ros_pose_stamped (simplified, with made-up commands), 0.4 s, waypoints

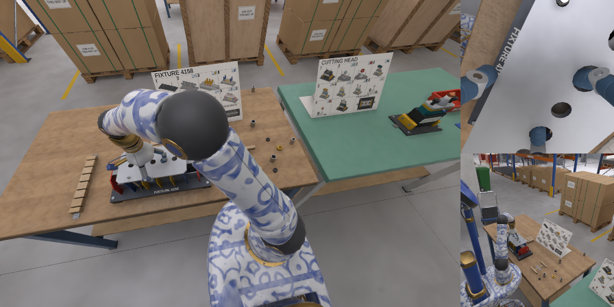R 372 378 138, 2 0 -100, 100 0 2, 78, tips 0 -52 146, 39 23 146, -38 23 146. Base. Camera 9 139 714, 54 -10 -83, -18 -98 0
pose: {position: {x: 0.3715, y: 0.3783, z: 0.1382}, orientation: {x: 0.709, y: 0.705, z: 0.006, w: 0.007}}
gripper: {position: 0.0782}
thumb: {thumb_x: 0.0000, thumb_y: -0.0515, thumb_z: 0.1462}
index: {index_x: 0.0390, index_y: 0.0233, index_z: 0.1459}
middle: {middle_x: -0.0379, middle_y: 0.0231, middle_z: 0.1460}
base: {forward: 0.0000, left: 0.0000, turn_left: 0.000}

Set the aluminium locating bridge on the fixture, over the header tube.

pose: {position: {x: 0.3688, y: 0.3776, z: 0.1385}, orientation: {x: 0.709, y: 0.705, z: 0.004, w: 0.003}}
gripper: {position: 0.0759}
thumb: {thumb_x: 0.0000, thumb_y: -0.0485, thumb_z: 0.1462}
index: {index_x: 0.0390, index_y: 0.0230, index_z: 0.1458}
middle: {middle_x: -0.0379, middle_y: 0.0225, middle_z: 0.1459}
base: {forward: 0.0000, left: -0.0001, turn_left: 0.000}
